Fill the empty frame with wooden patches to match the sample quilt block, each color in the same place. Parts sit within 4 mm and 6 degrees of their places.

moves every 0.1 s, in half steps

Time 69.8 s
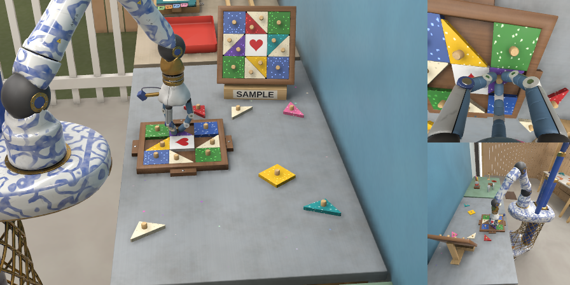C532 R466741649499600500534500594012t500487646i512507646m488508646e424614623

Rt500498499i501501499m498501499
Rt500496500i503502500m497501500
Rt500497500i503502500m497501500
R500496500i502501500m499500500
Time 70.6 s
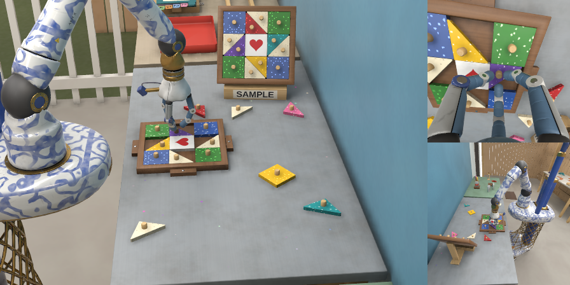C532 R467736650499600500534500594021t500482646i516509646m484509646e422612621

R549478537
R571492555e528540536
R590500570500502500500
R600502578
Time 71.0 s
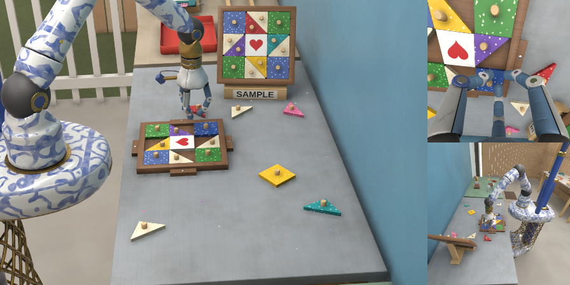C532 R481733661499600500535501594021t500481647i516509647m484509647e428619627

R606502580500502498500
R606502580
R599500576502502499500
R585502564503504497500
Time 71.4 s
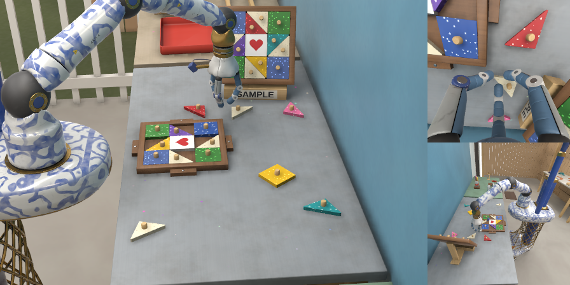C532 R503733678499600499536501593021t500481647i516509647m484509647e441642635

R559510544
R534518527
R517516513
R507510504
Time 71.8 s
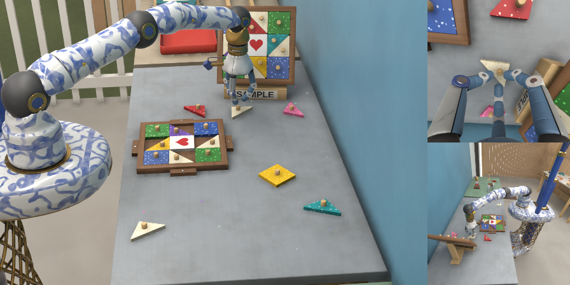C532 R512736684500600500537500593021t500481647i516509647m484509647e447660636

hold
R500500500500500500500
hold
R500500500
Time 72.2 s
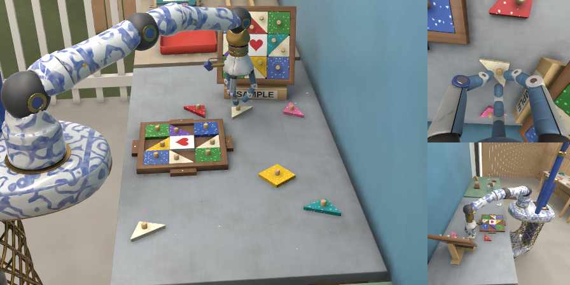C532 R512737685500600500537500593021t500481647i516509647m484509647e448661636

R500502500
R498516501
R498530501t500503500i497499500m503499500
R498532500t500505500i495497500m505498500
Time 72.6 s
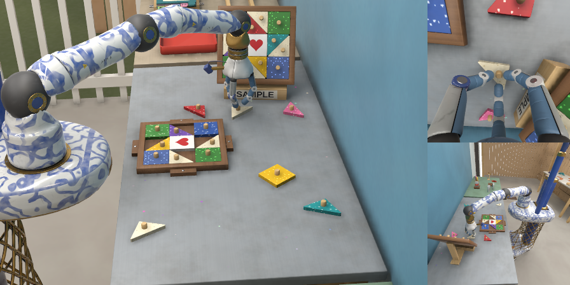C532 R512740685500600500537500593021t500482647i516509647m484509647e448663637

R500524500t500505500
R500514500t500505500i495497500m505497500
Rt500505500i495497500m505497500
Rt500502499i498499499m501499499
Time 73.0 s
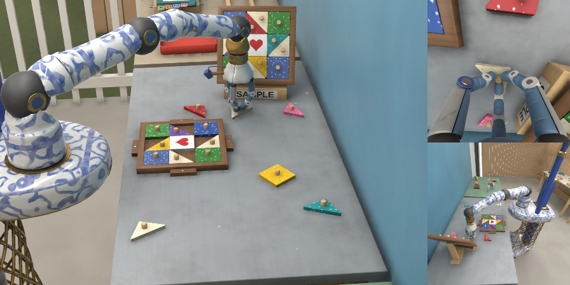C532 R512743685500600500537500593011t500486647i512507647m488507647e448664637

Rt500509495i489493493m511493493
Rt500517490i479488485m520488485
Rt500521487i474485480m526485480
hold
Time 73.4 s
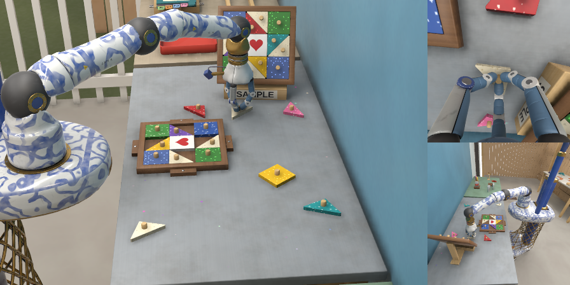C532 R512744685500600500537500593008t500488646i510506646m490506646e448664637

hold
R500486500i475486482m524486482
R498472500
R491458494500508500500
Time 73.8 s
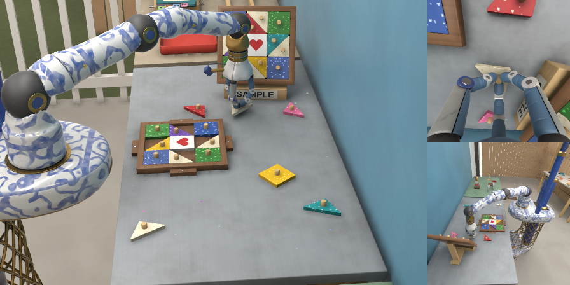C532 R511740685500600500538500592008t500488646i510506646m490506646e448662637

R483452487498520501500
R468458478497536503500
R454468468495554503500
R442482459493568502500
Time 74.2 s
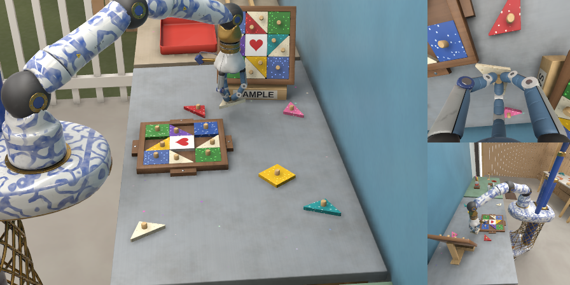C532 R504732679498600498565503576008t500488646i510506646m490506646e442646636

R433492453491576504500e447430507
R430498450489580503500
R430498450487580503500
R430500452487578501500
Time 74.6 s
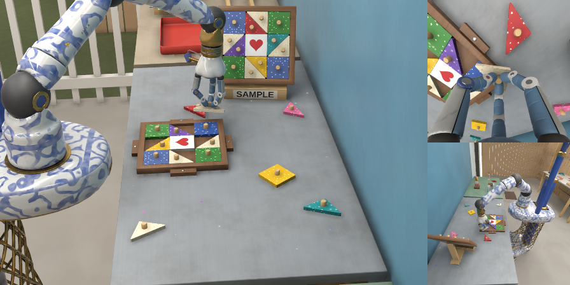C532 R489731668494600493596508526008t500488646i510506646m490506646e431632637

R432502452487578501500
R437506456487572501500
R446512462488562499500
R461518474490544500500
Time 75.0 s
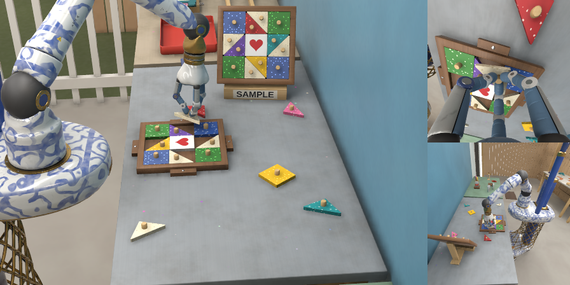C532 R476733659491599490597506476008t500488646i510506646m490506646e421625638

R477522484494526500500
R491518494498512501500
R498508500
R500502500
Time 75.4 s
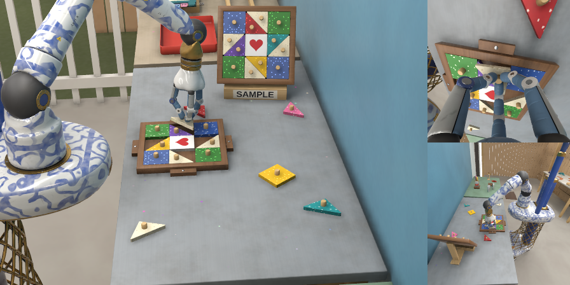C532 R474736658489599489594507468008t500488646i510506646m490506646e420626639

hold
hold
R500504498
R499508498500500498500
R498510500
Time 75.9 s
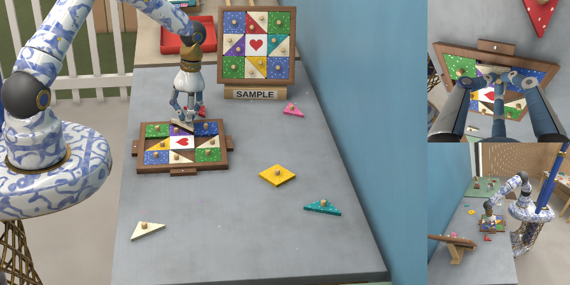C532 R474738658490599489594506468008t500488646i510506646m490506646e420626639

R500510500
R502508500
R501504502500500498500
R500504500506500493500
